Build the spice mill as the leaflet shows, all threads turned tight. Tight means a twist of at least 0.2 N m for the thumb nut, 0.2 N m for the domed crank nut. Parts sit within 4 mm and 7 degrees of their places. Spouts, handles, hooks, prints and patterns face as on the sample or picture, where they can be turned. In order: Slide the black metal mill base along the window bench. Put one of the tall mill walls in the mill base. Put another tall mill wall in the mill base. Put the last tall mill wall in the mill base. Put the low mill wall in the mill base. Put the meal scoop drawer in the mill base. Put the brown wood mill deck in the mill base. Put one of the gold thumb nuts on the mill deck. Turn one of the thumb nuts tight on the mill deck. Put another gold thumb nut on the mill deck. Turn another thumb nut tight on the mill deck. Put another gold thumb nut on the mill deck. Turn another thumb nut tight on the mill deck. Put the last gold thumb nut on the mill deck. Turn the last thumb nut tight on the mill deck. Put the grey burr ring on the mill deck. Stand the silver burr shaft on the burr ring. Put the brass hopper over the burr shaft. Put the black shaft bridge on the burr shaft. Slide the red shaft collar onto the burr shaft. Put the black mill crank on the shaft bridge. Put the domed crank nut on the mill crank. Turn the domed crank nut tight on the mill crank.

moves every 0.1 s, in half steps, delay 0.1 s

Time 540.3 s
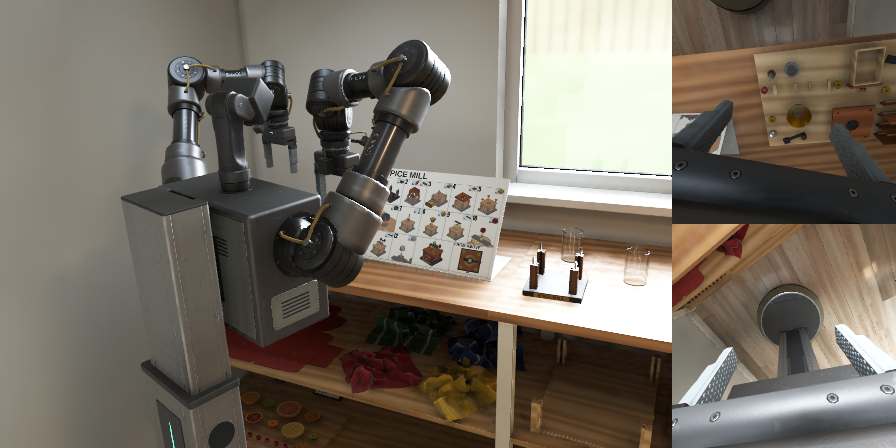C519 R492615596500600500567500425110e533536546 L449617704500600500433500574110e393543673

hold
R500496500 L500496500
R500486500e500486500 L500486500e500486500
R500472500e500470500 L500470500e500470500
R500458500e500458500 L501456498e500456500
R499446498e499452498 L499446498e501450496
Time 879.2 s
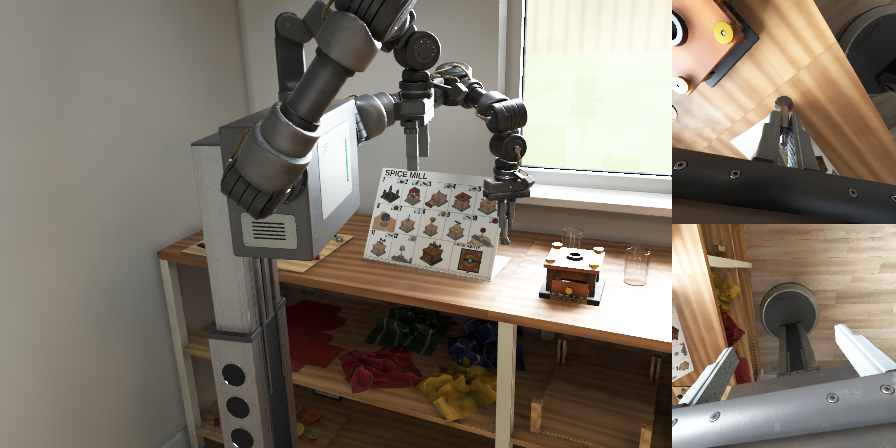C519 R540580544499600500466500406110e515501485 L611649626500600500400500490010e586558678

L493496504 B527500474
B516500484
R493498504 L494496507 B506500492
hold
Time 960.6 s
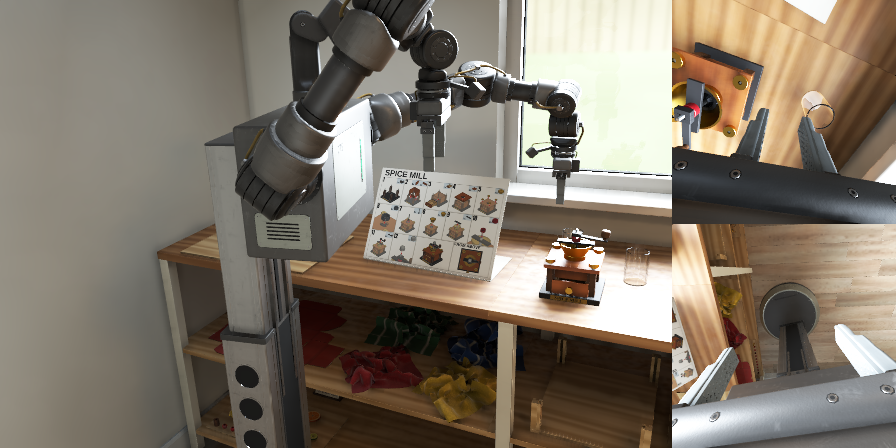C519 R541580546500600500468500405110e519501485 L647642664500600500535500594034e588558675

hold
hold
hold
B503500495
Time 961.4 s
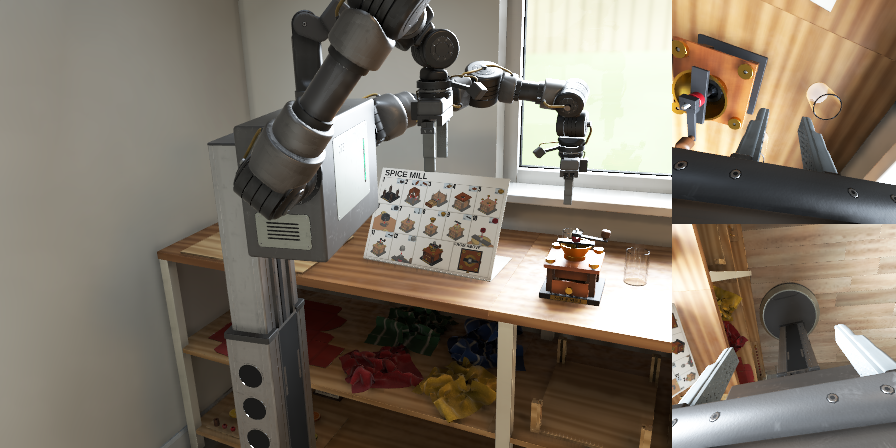C519 R543579540500600500461500408110e517501479 L657641651500600499541500591034e604558661

R506502487 L505502489 B533498439
B529498446
B522499461
L491494510 B512500479
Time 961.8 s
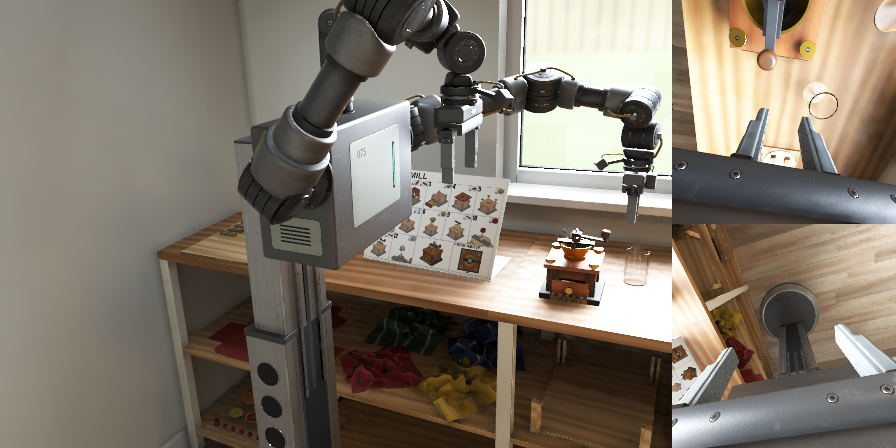C519 R550580520499600501446500416110e512501467 L681642609499600501556500583034e627558633

L494496513 B503500497
R497498512 L496498513 B499500509
B499500518
R501500502 B500500526
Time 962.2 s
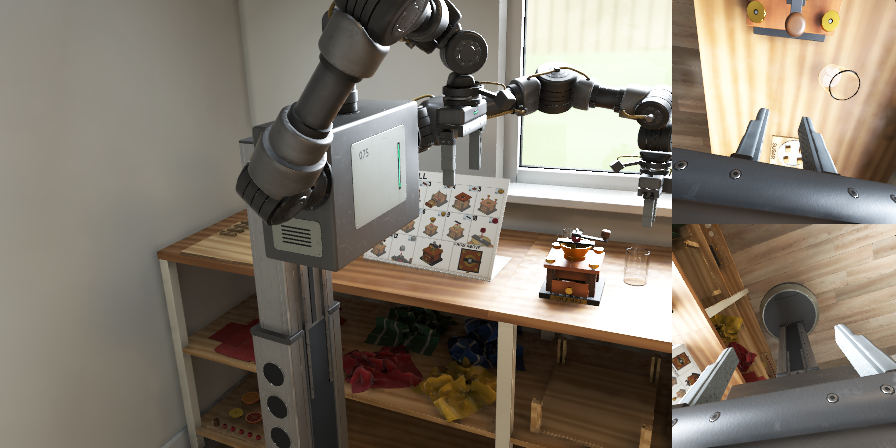C519 R550580520500600500446500416110e514501467 L681642610500600500557500582034e627558635

L502500499 B501500534
B500500541
L499500504 B500500550
B500500556
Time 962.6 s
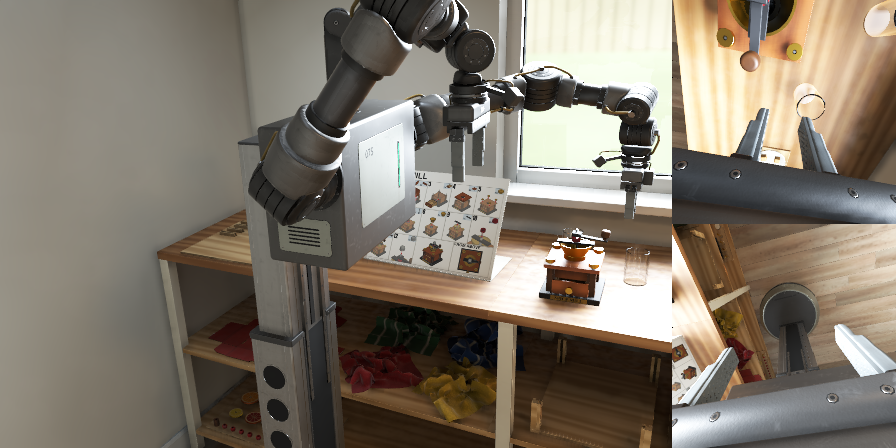C519 R555580526500600500455500411110e526501471 L676642630500600500547500588034e617558652

R498498506 B500500562
R499500502 B500500568
L500500500 B500500572
B500500576
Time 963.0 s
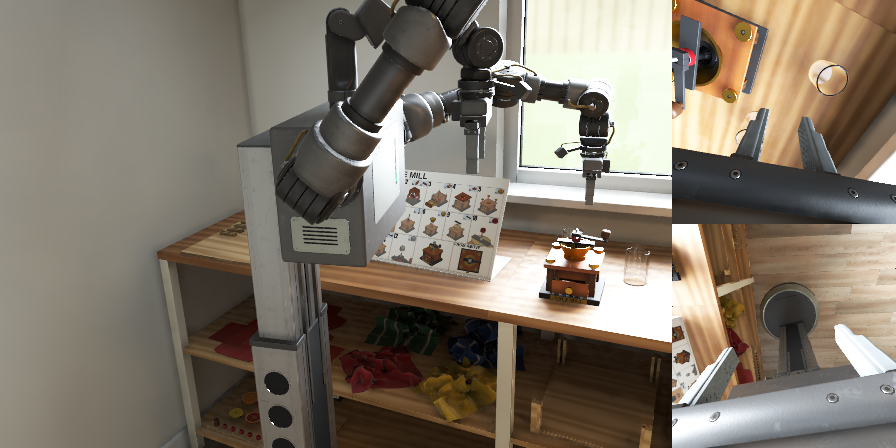C519 R561580541500600500473500404110e545501481 L660642665500600500530500595034e598558676

L498500501 B500500579
B500500582
B500500584
B500500585
